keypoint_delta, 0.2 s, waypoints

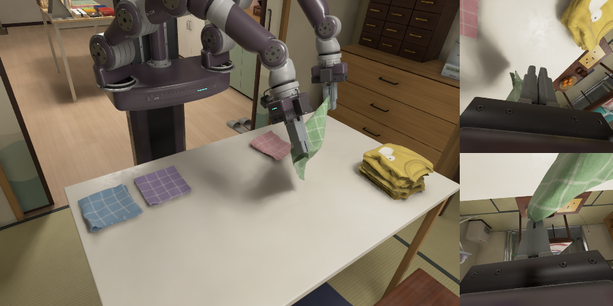R 186 393 622, 34 83 -45, 76 4 64, 2. L 324 397 873, 17 95 -26, 84 -28 -47, 6. Base. Camera 1420, 2 56 83, 100 -4 0

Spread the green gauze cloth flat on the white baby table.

R510506494506497501500496494 L511503506499502506506499500 B500500500
